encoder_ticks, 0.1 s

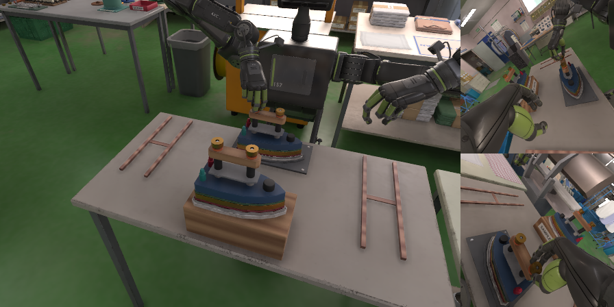R joints 149 38 -118 130 101 -51 59, 357 -60 178, 1 1 -100, 86 51 2, 14, tips 9 30 123, 26 57 124, 3 62 126, -10 42 56, -22 42 51. L joints 114 64 -82 84 135 -87 -37, 437 280 253, -3 -20 -98, -33 93 -18, 32, tips 16 -23 124, 24 -70 126, 6 -70 125, -10 -40 66, -21 -39 60. Torso joints 235. Base. Camera 1165 142 667, -72 -26 -64, -34 94 0
3748,2485,710,3526,3196,1470,2717,14,9,30,123,26,57,124,3,62,126,-10,42,56,-22,42,51,3341,2779,1109,3003,3580,1053,1623,32,16,-23,124,24,-70,126,6,-70,125,-10,-40,66,-21,-39,60,235,0,0,2048

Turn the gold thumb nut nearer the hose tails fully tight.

3749,2484,707,3523,3196,1464,2719,0,26,63,108,21,44,118,5,40,114,-11,43,55,-21,42,51,3341,2778,1109,3003,3579,1054,1623,32,16,-23,125,24,-70,126,6,-71,126,-10,-40,66,-21,-39,59,235,0,0,2048
